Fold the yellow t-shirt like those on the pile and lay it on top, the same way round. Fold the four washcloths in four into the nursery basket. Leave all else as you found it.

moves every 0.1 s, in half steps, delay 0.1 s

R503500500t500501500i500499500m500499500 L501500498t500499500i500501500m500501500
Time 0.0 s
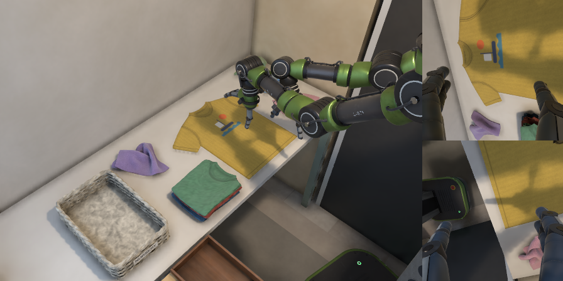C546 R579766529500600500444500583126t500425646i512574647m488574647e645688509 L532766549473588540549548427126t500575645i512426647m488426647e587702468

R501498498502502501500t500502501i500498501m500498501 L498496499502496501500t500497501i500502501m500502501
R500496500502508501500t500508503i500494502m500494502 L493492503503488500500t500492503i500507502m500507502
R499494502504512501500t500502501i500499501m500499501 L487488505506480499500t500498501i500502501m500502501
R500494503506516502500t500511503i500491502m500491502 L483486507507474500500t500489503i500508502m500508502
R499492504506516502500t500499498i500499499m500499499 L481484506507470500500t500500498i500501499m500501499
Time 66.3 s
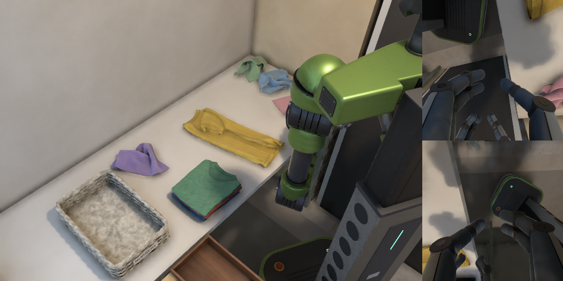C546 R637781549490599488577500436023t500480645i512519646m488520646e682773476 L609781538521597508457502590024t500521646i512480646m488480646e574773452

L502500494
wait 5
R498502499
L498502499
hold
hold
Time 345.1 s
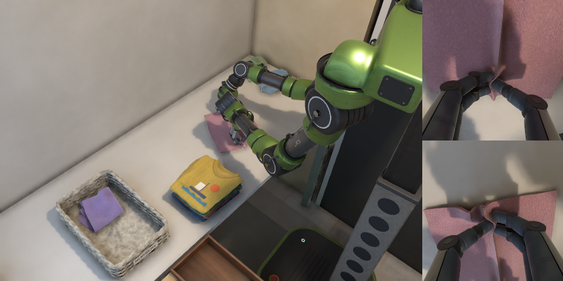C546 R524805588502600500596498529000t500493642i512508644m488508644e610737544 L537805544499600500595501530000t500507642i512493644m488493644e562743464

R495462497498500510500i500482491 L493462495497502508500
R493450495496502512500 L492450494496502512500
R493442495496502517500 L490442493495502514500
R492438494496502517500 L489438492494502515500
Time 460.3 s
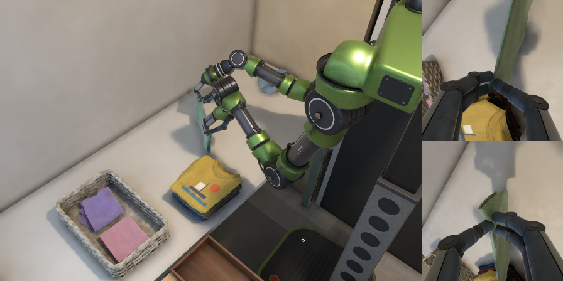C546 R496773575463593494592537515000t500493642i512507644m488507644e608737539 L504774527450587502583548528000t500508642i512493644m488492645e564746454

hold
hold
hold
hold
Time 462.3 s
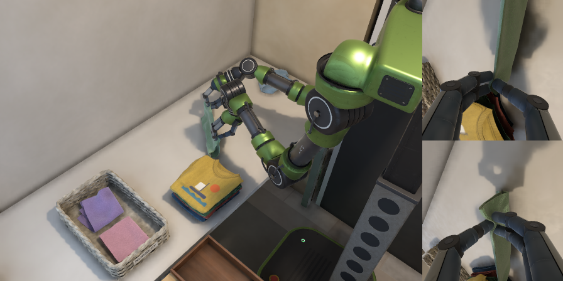C546 R505783576457590492589544515000t500493642i512507644m488507644e617742537 L513783528451587495586549517000t500508642i512493644m488492645e566747455

R535528505 L538530505
R538530505500500507500 L538530505495500504500
R538530505 L541530504
R538530505501500506500 L539530503495500504500
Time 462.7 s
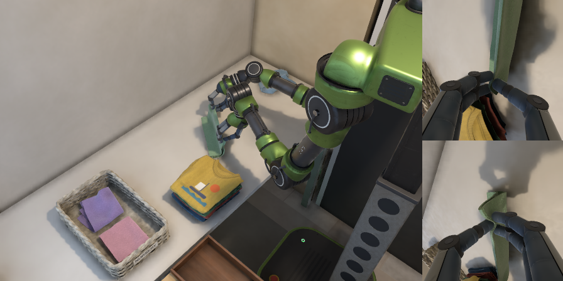C546 R510787577454589492587547515000t500493642i512507644m488507644e621744536 L518787529450586493585551516000t500508642i512493644m488492645e569747454

R540528506499500504500 L539528503
R537526506499500504500 L538528505497500505500
R538526505499500504500 L538526505497500505500
R535526505498500506500 L537528504497500505500
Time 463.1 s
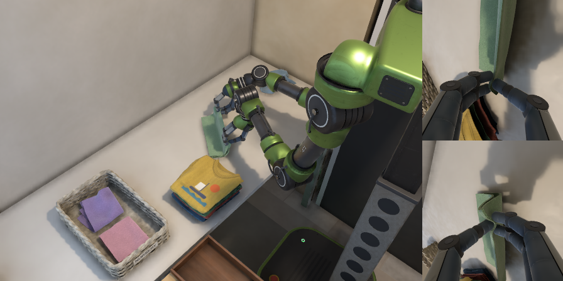C546 R516792578452587491586549515000t500493642i512507644m488507644e626746534 L524792530448585491584553515000t500508642i512493644m488492645e571748454

R538528505498500506500 L537528504498500506500
R538528505500500507500 L538528505498500506500
R540528506500500507500 L540528506500500507500
R540528506500500507500 L539528503500500507500
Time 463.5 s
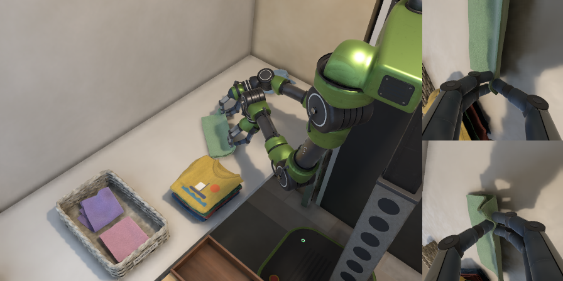C546 R521796579449586491584552514000t500493642i512507644m488507644e630747533 L529796531445583490582556514000t500508642i512493644m488492645e573748453

R538528505498500506500 L539528503500500507500
R535526505498502506500 L535526503
R530524502 L530524502498500506500
R525518503499500504500 L523518502
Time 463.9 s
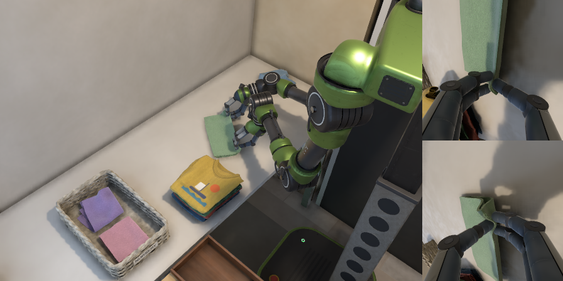C546 R527800580446584490583554514000t500493642i512507644m488507644e634748531 L535800532442581490580558514000t500508642i512493644m488492645e575748452

R518512503t500521488i500483492m500483492 L519512501t500478487i500518491m500519490
R512506501500500503500t500518489i500485493m500486493 L512506501500500503500t500480489i500516492m500518491
R507502500t500515492i500488495m500488495 L510502500t500483492i500514494m500515493
R506498499t500510495i500492497m500492497 Lt500487494i500511495m500512495
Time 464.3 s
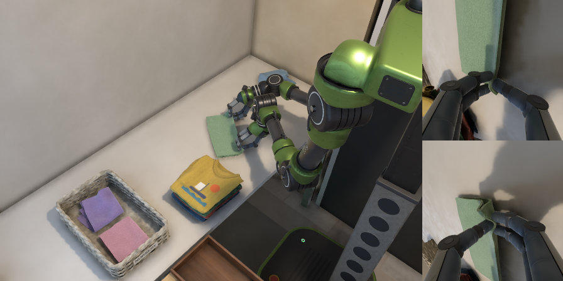C546 R529802581445583490582556514000t500493642i512507644m488507644e635749530 L537802533441580489579560514000t500508642i512493644m488492645e576748452

R506498499t500509497i500494498m500494498 L506498499t500489495i500509496m500511496
R506496499t500505498i500496499m500497499 L504498498t500493497i500506497m500507497
Rt500497501i500503501m500503501 L504496498t500502501i500498500m500499500
R504496501t500491503i500507502m500507502 L504496498t500508503i500493502m500494501
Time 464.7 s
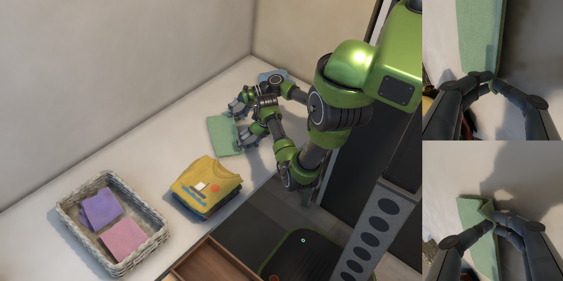C546 R530801581445583490582556514000t500492643i512508645m488508645e636749530 L538802533441580489579560514000t500508642i512492645m488491646e576748452

R504496501t500490503i500508502m500508502 L506496499t500510503i500491502m500492501
R506496499t500491502i500508501m500508501 Lt500510503i500491502m500492501
Rm500505500 L506496499t500506501i500495500
R504496498t500496500i500504500m500504500 Li500497500m500497500
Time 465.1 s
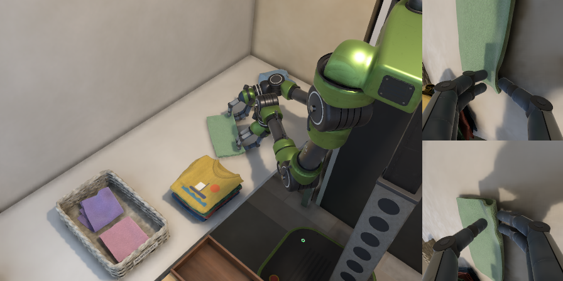C546 R531801581445583490582556514017t500482646i512516647m488517647e636749530 L539801533441580489579560514018t500518646i512483647m488483647e576748452

R506496499t500497500i500503500m500503500 L506496499t500503500i500497500m500497500
Rt500497500i500503500m500503500 Li500497500m500497500
R506496499t500497500i500504500m500503500 L506496499t500503500i500496500m500496500
Rt500497500m500503500 Lt500503500
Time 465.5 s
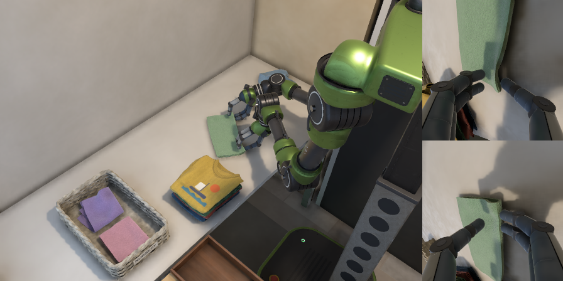C546 R531800581445583490582556513024t500478646i512520647m488520647e637749529 L539801533441580489579560514025t500522646i512480647m488480647e576748452

hold
R503498500 L503498500
hold
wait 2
R504490498501498498500 L503492500501500498500i500499500
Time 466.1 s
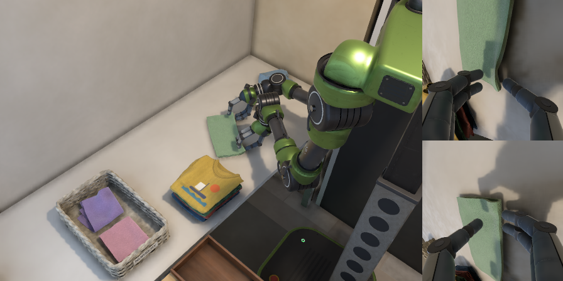C546 R532800581445583490582556513029t500476646i512523647m488523647e637749529 L540800533441580489579560514030t500524646i512477647m488477647e576748452

R506478499501498496500 L504482498501498496500
R507462500502498494500 L504466498502494494500
R507450500500498493500 L506456499501490491500t500501500m500499500
R507450500500498493500 L506450499502488490500
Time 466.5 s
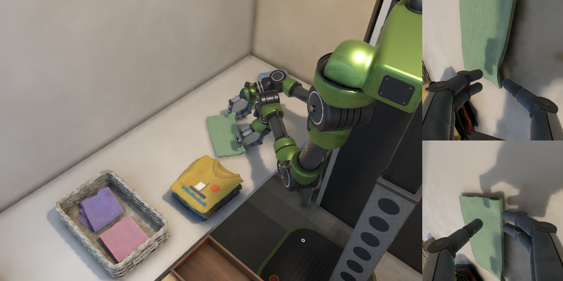C546 R532797581447584490583554515030t500476646i512523647m488523647e637749529 L540797533442581489580559515030t500524646i512477647m488477647e576748452

R508456503502498494500 L504452501502486490500
R509470509509496494500 L502458501504484488500
R511482515516492494500 L499466502502482490500i500499500m500499500
R514490522523490494500 L495472504504480488500
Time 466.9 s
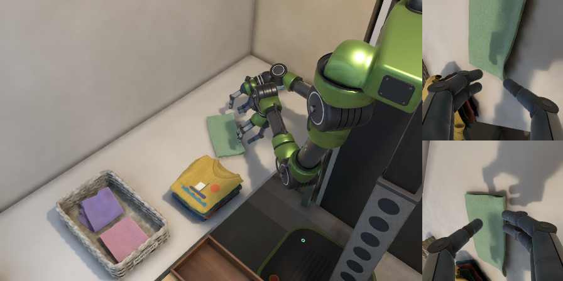C546 R533790582450586491584551517030t500476646i512523647m488523647e637749529 L541790533448584486582554522032t500525646i512476647m488476647e575748454

R516494529526488494500 L491476506504478488500
R519494533529488494500 L489476509505476486500
R521492537532486493500i500501500m500501500 L488478511506474487500t500501500
R522490538535484493500 L485480514506472487500
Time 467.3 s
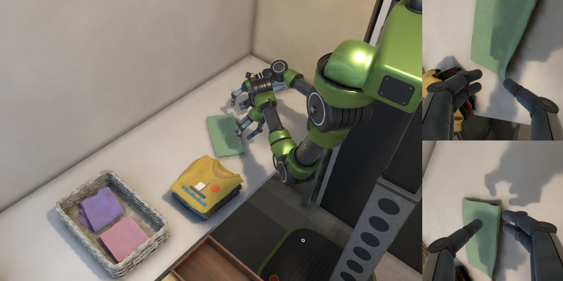C546 R536789587453588500584545529030t500476646i512523647m488523647e637749530 L539786534456588483582548532032t500525646i512476647m488476647e573747457

R523490541537482492500 L482480515506468487500
R523488541539482490500 L480480518506468487500
R523486543540480489500 L480482518508466486500i500499500m500499500
R525484544541480487500 L479482519509466487500
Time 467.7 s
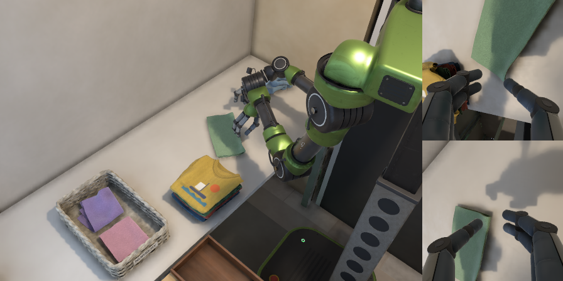C546 R539788593456589513583535544030t500476646i512523647m488524647e637749530 L537783537465591479578541547033t500526646i512476647m488476647e571746460

R527484546541478487500 L477484518509464487500
R527482546541476487500 L477486518508464489500
R528480547542474488500 L476486520510464490500t500501500
R528480547542474486500 L477490518510464490500
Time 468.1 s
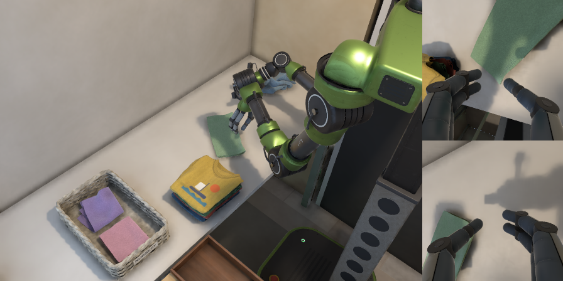C546 R543785601459587527578519559030t500476646i512523647m488524647e637749532 L534781540475594477571533563034t500526646i512475647m488475647e567744463

R529480545542472486500t500499500 L479490519511466491500
R529480545543472484500 L479494517510466492500
R529480545541470483500 L481496516512468494500i500499500m500499500
R531480543541470483500 L482498515512468494500
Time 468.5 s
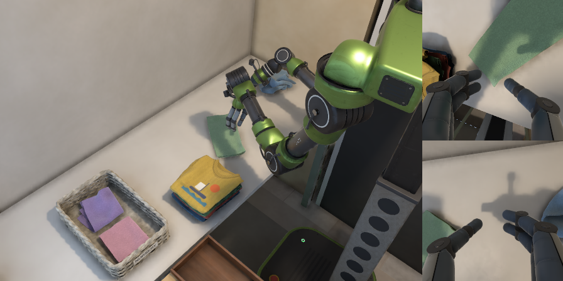C546 R547782609460582541569498572031t500475646i512523647m488524647e636748533 L530780543484596479559527576035t500527646i512475647m488475647e565743465

R530480541540468482500 L482500515511468495500
R530482541538468480500 L481504516512466496500
R531482539537468479500 L481506516512464496500
R531484536535466481500 L480508518514462498500
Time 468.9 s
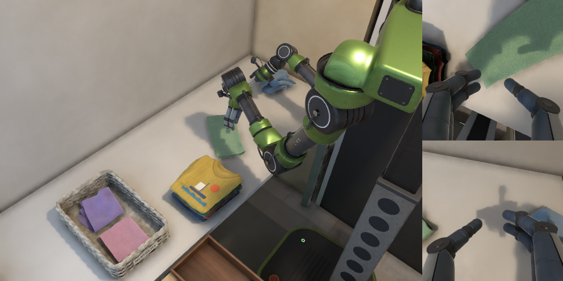C546 R551779615460576551555476580031t500475646i512523647m488524647e636748534 L528780546490598482546520587036t500527646i512474647m488474647e563742465

R530486533534466480500i500501500 L480510518514460498500
R531490532532466479500 L482512519514458498500
R533492530531466477500 L482514519514458498500
R532494527529466476500 L483514517513458499500
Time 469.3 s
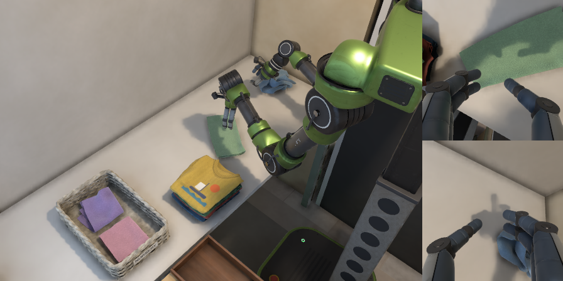C546 R556777621458571557537456582032t500475646i512524647m488524647e636748536 L525781549495599487527514595036t500527646i512474647m488474647e562743465

R532496525528464478500 L481516516511460498500
R533498523526464477500 L484516516511460498500
R534500521523466477500 L484516516511462498500t500501500i500499500
R533502519522466476500 L485514514510464500500
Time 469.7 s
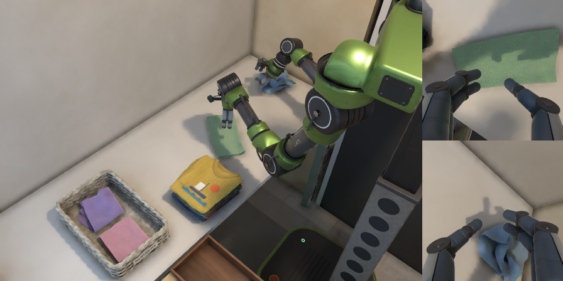C546 R561776625455568558516441580032t500475646i512524647m488524647e636747537 L522784552498600492505508600036t500527646i512474647m488474647e562743464

R533504516519468477500m500501500 L485512514510468500500
R532506513518468478500 L489510512507474500500
R534508511516468477500 L490510510507478500500
R535510510513468478500 L494508505506484499500
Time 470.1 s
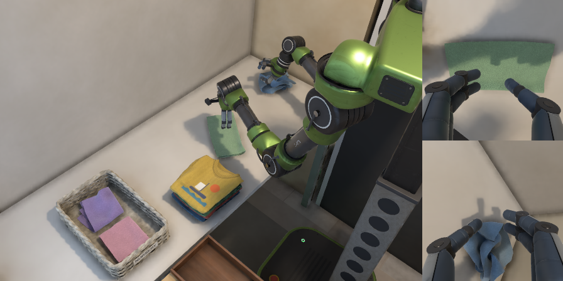C546 R565777628453567558495433574032t500475646i512524647m488524647e636747538 L520786554500600497489503599037t500528646i512473647m488474647e563743463

R534512507512470476500 L495506504504488501500
R534512507511472478500
R534514504509472480500
R534512504508474481500
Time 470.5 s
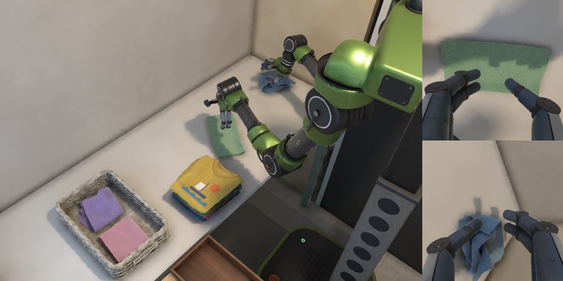C546 R570779629452569554475430567032t500475646i512524647m488524647e637747539 L519787555500600499483501598037t500528646i512473647m488474647e563743463

R532512503507474480500t500499500
R532512500504476481500
R530512499503478482500
R530512499502480484500
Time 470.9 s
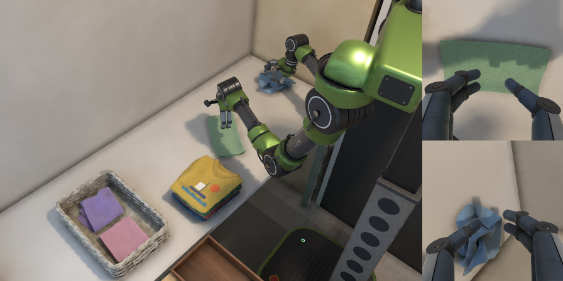C546 R575781630452572550459431560033t500474646i512524647m488524647e637747539 L519787555500600499482501598037t500528646i512473647m488474647e563743463

R528512498503482485500
R526510498502484487500
R524510497501484488500
hold
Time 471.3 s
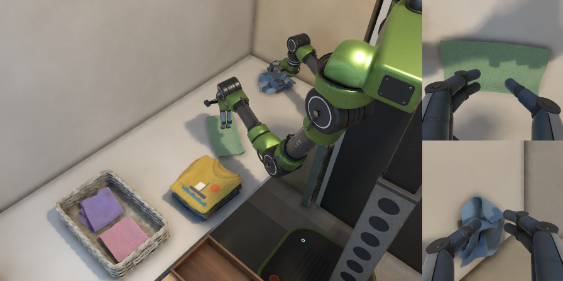C546 R579783630453575546449434555033t500474646i512524647m488524647e637747540 L519787555500600499482501598037t500528646i512473647m488474647e563743463

hold
R504502498500498497500
hold
R501500498
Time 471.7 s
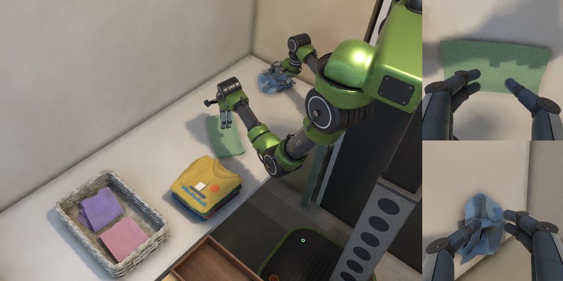C546 R581784630453577544445436553033t500474646i512524647m488524647e638747540 L519787555500600499482501598037t500528646i512473647m488474647e563743463

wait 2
L501506498
L501514498
L500528500
L500540500
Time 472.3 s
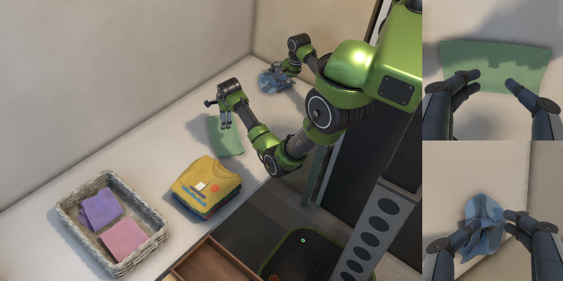C546 R581784630453577544445436553033t500474646i512524647m488524647e637747540 L519788555500600499482501598037t500528646i512473647m488474647e563743463

L502548501
L502552501
L502550501
L500546500
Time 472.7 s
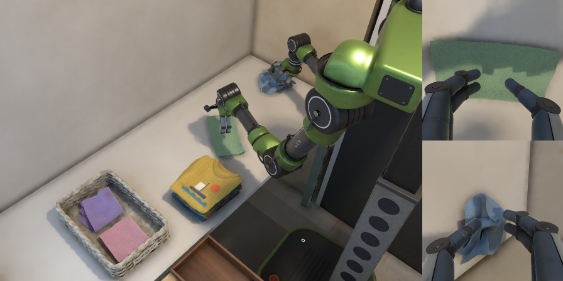C546 R581784630453577544445436553033t500474646i512524647m488524647e637747540 L519795555500600499482501598037t500528646i512473647m488474647e563743463

L501538498
L501530498
L501524498
L501520498
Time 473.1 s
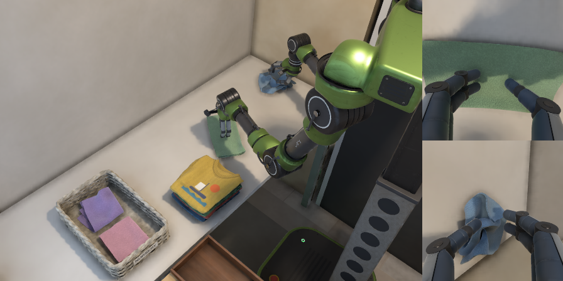C546 R581784630453577544445436553033t500474646i512524647m488524647e637747540 L519801556500600499482501598037t500528646i512473647m488474647e563743463

L501518498
L501516498
L501512498
L501508498
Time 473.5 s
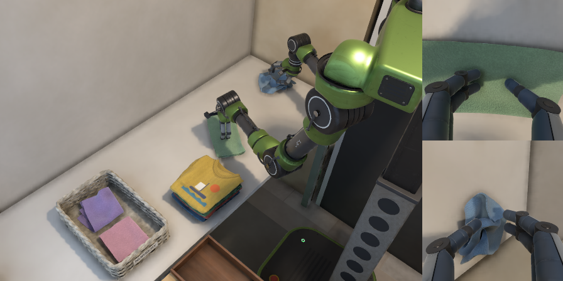C546 R581784630453577544445436553033t500474646i512524647m488524647e637747540 L519803556500600499482501598037t500528646i512473647m488474647e563743463

Lm500499500
L500506497
Lt500501499
hold
Lm500499500
hold
Li500501500m500500499
L501504498t500496499i500505499m500504499
Lt500490498i500509498m500508498
Lt500485496i500512497m500512498
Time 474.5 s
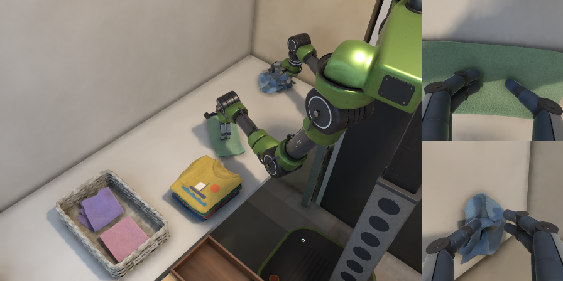C546 R581784630453577544445436553033t500474646i512524647m488524647e637747540 L519804556500600499482501598037t500527645i512473647m488474646e563743463

Lt500485495i500513496m500513497
Lt500490497i500509498m500510498
Lt500496500m500505500
Lt500502502i500500501m500500501
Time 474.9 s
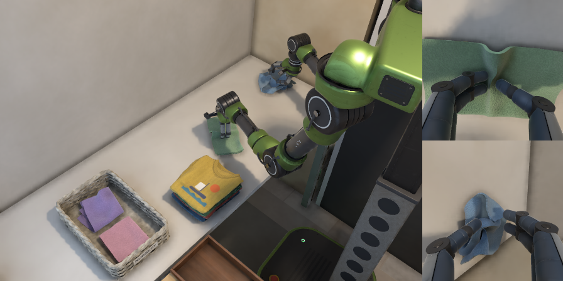C546 R581784630453577544445436553033t500474646i512524647m488524647e637747540 L519804556500600499482501598009t500512640i512486643m488486643e563743463

Lt500506503i500495502m500495502
Lt500509504i500493503m500493502
Lt500507504i500494503m500494503
Lt500506503m500495502
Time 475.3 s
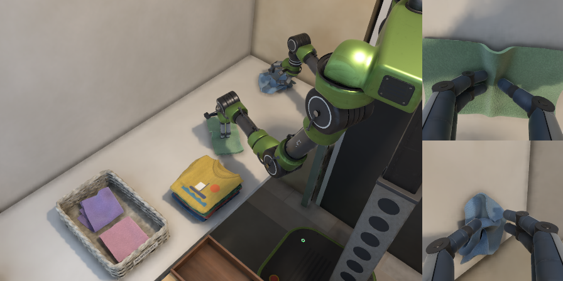C546 R581784630453577544445436553033t500474646i512524647m488524647e637747540 L519804556500600499482501598017t500518644i512483645m488484645e563743463

Lt500503501
Lt500495498i500504499m500503499
Lt500489496i500508498m500508498
Lt500486495i500510497m500510497
Lt500488495i500510497m500510497
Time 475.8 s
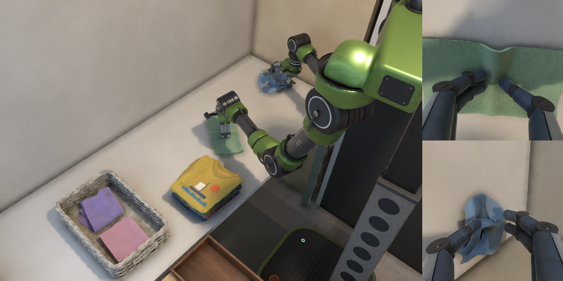C546 R581784630453577544445436553033t500474646i512524647m488524647e637747540 L519804556500600499482501598014t500516644i512484646m488484645e563743463

Lt500491496i500509497m500508497
Lt500492498m500507498
Li500507498m500507498
Lt500490496i500509497m500509497
Lt500486493i500512495m500512495
Lt500484492i500515494m500514494
Lt500483491i500516494m500515494
Lt500480489i500518492m500518492
Lt500477487i500520491m500519491
Lt500477486i500521490m500519491
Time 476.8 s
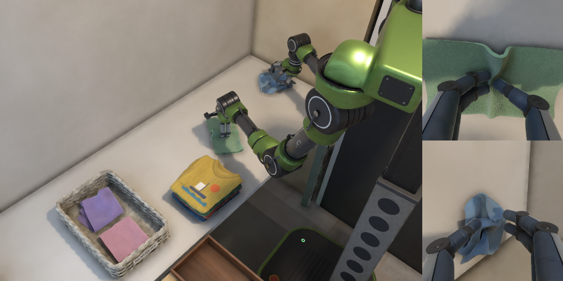C546 R581784630453577544445436553033t500474646i512524647m488524647e637747540 L519804556500600499482501598002t500509642i512489645m488490644e563743463

Lm500519491
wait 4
Lt500476486
hold
hold
L501498498
L501492498
L500482497
L500472497
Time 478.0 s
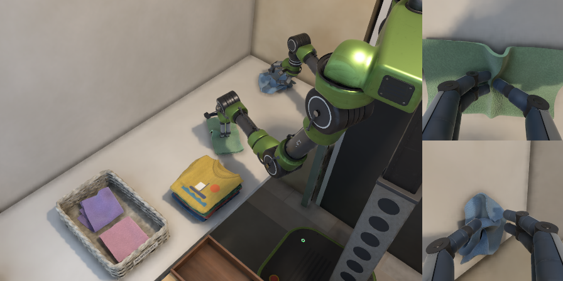C546 R581784630453577544445436553033t500474646i512524647m488524647e637747540 L519804556500600499482501598002t500509642i512490645m488491644e563743463

L500460497
L500452497
L500446497
L498440496
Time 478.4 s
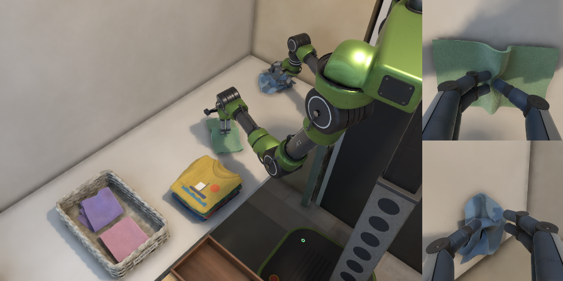C546 R581784630453577544445436553033t500474646i512524647m488524647e637747540 L519798555500600499482501598002t500509642i512490645m488491644e563744463

L498438496
L498436496
L498436496
L497438493m500520490
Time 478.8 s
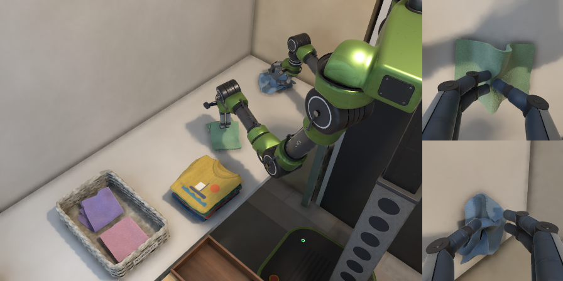C546 R581784630453577544445436553033t500474646i512524647m488524647e637747540 L518788555500600499482501598001t500508642i512490645m488491645e563743463

L494438491498498499500
L493440485
L486436478498496499500
L480434469498494499500
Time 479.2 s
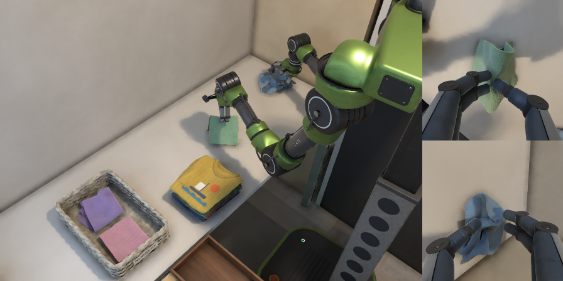C546 R581784630453577544445436553033t500474646i512524647m488524647e637747540 L517779554500600499482501598001t500508642i512490645m488491645e562743464

L473432462498494499500
L469432454497492500500
L464434447496490499500
L461438444496490499500
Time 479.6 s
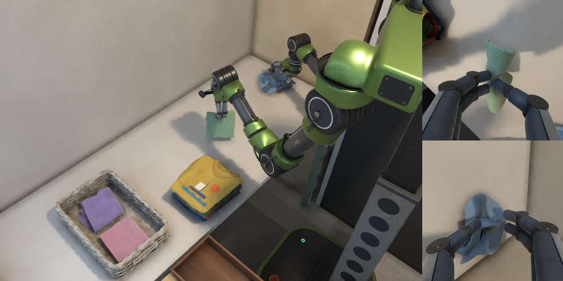C546 R581784630453577544445436553033t500474646i512524647m488524647e637747540 L513769548500600498478502598001t500508642i512490645m488491645e560743464

L458442441496488499500
L458448438496488499500
L453454431496486499500
L450460421494482498500
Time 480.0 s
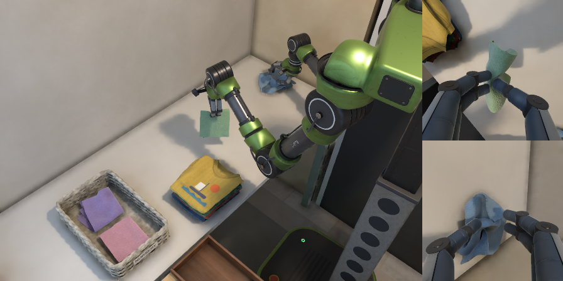C546 R581784630453577544445436553033t500474646i512524647m488524647e637747540 L507760540501600496473504596000t500508642i512490645m488491645e557742463

L442464408494478498500
L438468397494476498500
L435470394494474498500
L440474397494474498500
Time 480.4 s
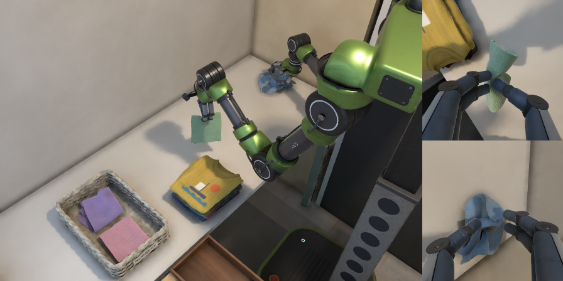C546 R581784630453577544445436553033t500474646i512524647m488524647e637747540 L498755526502600494462507592000t500508642i512490645m488491645e554742460

L451480414495478497500
L464486433497482498500
L478492458
L489494478497494500500
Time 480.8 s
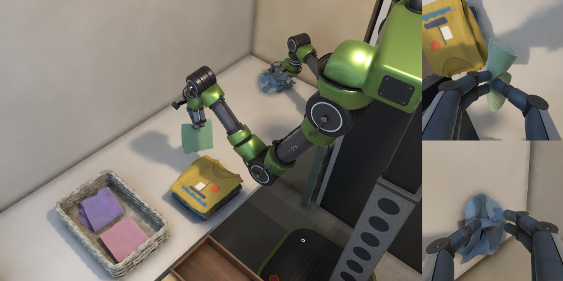C546 R581784630453577544445436553033t500474646i512524647m488524647e637747540 L491751513505600492452509587000t500508642i512490645m488491645e551743456

hold
hold
hold
hold
hold
